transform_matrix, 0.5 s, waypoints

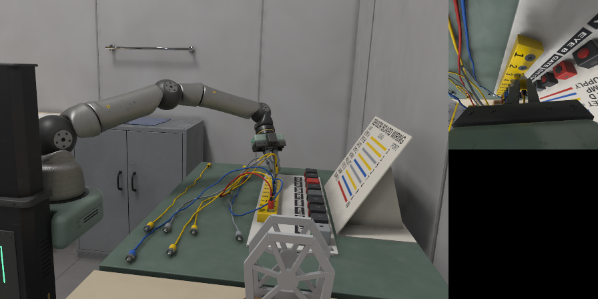R 409 -576 83, -58 -29 -76, 45 -89 0, 14. Base. Camera -896 -620 413, 97 16 -21, 17 -98 3
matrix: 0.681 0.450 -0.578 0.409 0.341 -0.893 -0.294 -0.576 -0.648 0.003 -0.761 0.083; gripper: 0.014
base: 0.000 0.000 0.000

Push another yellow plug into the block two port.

matrix: 0.682 0.451 -0.575 0.410 0.342 -0.892 -0.294 -0.577 -0.646 0.004 -0.763 0.073; gripper: 0.000
